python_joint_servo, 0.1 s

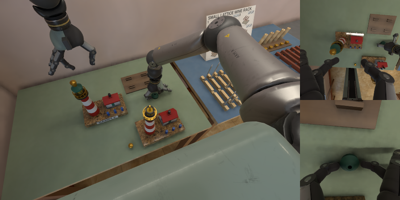R joints 86 25 -129 75 -51 5 -135, 572 -234 803, 0 -4 -100, 15 -99 4, 47, tips 0 -33 129, 23 102 130, 0 32 130, -23 103 129. L joints 130 9 -129 85 -62 41 -107, 585 75 1164, 0 1 -100, 0 -100 -1, 55, tips 0 37 145, 23 -102 129, 0 -36 147, -23 -103 129. Torso joints 818. Base. Head -21 57. Camera 122 -26 1530, 50 -19 -84, -36 -93 0
right.servo_j([1.509, 0.432, -2.254, 1.309, -0.896, 0.087, -2.359])
right.gripper.move(0.047)
right.move_thumb(0.000, -0.033, 0.129)
right.move_index(0.023, 0.102, 0.130)
right.move_middle(0.000, 0.032, 0.130)
right.move_ring(-0.023, 0.103, 0.129)
left.servo_j([2.261, 0.149, -2.256, 1.486, -1.075, 0.716, -1.863])
left.gripper.move(0.055)
left.move_thumb(0.000, 0.037, 0.145)
left.move_index(0.023, -0.102, 0.129)
left.move_middle(0.000, -0.036, 0.147)
left.move_ring(-0.023, -0.103, 0.129)
torso.move(0.818)
base.move(0.000, 0.000, 0.000)
head.move(-0.365, 0.999)

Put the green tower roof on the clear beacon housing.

right.servo_j([1.510, 0.433, -2.253, 1.311, -0.896, 0.086, -2.358])
right.gripper.move(0.043)
right.move_thumb(0.000, -0.030, 0.129)
right.move_index(0.023, 0.103, 0.129)
right.move_middle(0.000, 0.028, 0.130)
left.gripper.move(0.056)
left.move_thumb(0.000, 0.038, 0.145)
left.move_index(0.023, -0.102, 0.130)
left.move_ring(-0.023, -0.102, 0.130)
